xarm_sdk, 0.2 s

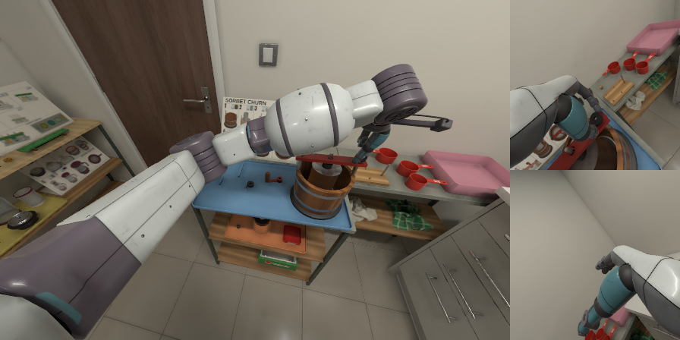R 458 -625 472, 94 29 -19, 34 -89 30, 119, tips 21 -14 152, 30 130 154, 6 130 155. L 710 -253 247, 1 0 -100, -94 33 -1, 12, tips 9 -36 153, 35 -82 154, 9 -55 88. Base. Head 10 43. Camera 221 14 588, 72 13 -68, 17 -99 0
right.set_servo_cartesian([458.2, -625.0, 472.3, 122.1, -69.2, 77.1])
right.set_gripper_position(850)
right.move_thumb(21.3, -13.6, 151.9)
right.move_index(29.9, 129.6, 153.6)
right.move_middle(5.7, 130.2, 154.5)
left.set_servo_cartesian([709.5, -252.9, 247.0, -179.3, 0.2, -109.5])
left.set_gripper_position(86)
left.move_thumb(9.2, -36.5, 153.2)
left.move_index(35.2, -82.3, 154.3)
left.move_middle(8.6, -55.5, 87.6)
base.move(0.0, 0.0, 0.0)
head.move(9.8, 42.9)

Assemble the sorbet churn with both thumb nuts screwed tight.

right.set_servo_cartesian([458.3, -625.0, 472.3, 122.1, -69.1, 77.1])
right.move_thumb(21.2, -13.5, 151.9)
left.set_servo_cartesian([709.5, -253.0, 247.2, -179.3, 0.2, -109.6])
left.set_gripper_position(113)
left.move_thumb(21.2, -34.5, 152.2)
left.move_index(23.2, -83.3, 153.3)
left.move_middle(8.5, -55.5, 87.3)
base.move(0.0, 0.1, 0.0)
